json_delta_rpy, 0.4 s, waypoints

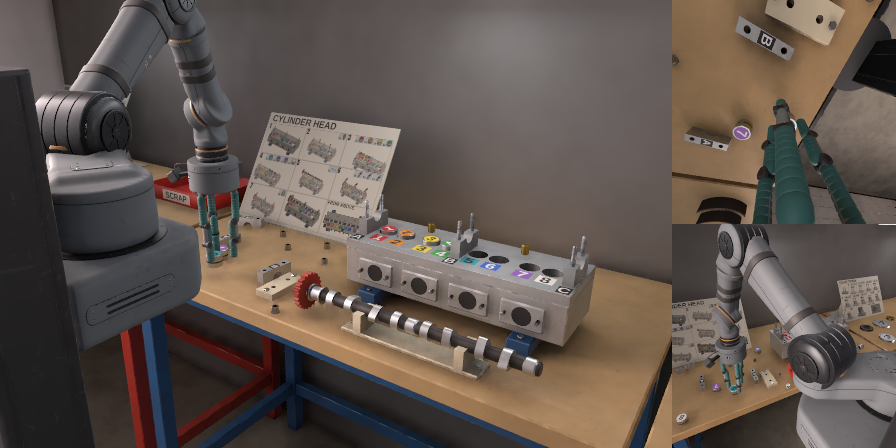R 465 250 879, 2 0 -100, -44 -90 -1, 41. Base. Camera -319 -641 1359, 75 56 -34, 60 -80 0

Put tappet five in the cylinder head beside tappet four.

{"arm": {"position": {"x": 42.5, "y": -125.4, "z": 57.0}, "rotation": {"roll": 0.0, "pitch": 0.3, "yaw": -7.5}, "grip": 0.24}, "base": {"forward": 0.0, "left": 0.1, "turn_left": 0.0}}
